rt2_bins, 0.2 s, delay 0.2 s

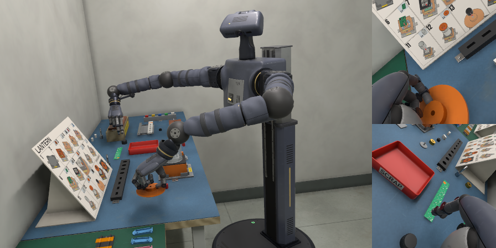R 543 -518 84, 0 0 -100, 26 97 0, 96, tips 15 -10 124, 23 99 126, 6 103 125, -10 40 66, -22 39 59. L 636 270 70, 3 -1 -100, -94 34 -3, 18, tips 17 -23 107, 17 -69 108, 6 -44 64, -10 -41 57, -21 -41 52. Base. Camera 904 1241 555, -38 -89 -26, -91 41 -9

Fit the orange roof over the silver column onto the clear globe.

0 128 128 128 128 128 128 0 128 128 128 128 128 128 128 128 128 128 128 128 128 128 128 109 103 145 128 128 128 246 128 128 128 128 128 128 128 128 128 128 127 127 128 128 128 128 128 128
